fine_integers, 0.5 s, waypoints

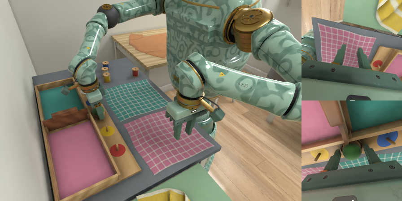R 534 0 34, -12 -2 -99, 2 -100 1, 64. L 354 312 122, -2 0 -100, 100 1 -2, 33. Base. Camera 639 601 545, -40 -68 -61, -88 48 4
53425,4,3387,31207,371,-1913,6398,35369,31202,12244,-22056,-22231,227,3304,0,0,0

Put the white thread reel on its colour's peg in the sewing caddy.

52124,-3940,9030,31200,-1502,-1520,6398,35401,31174,12219,-22007,-22277,217,3304,12,-12,6
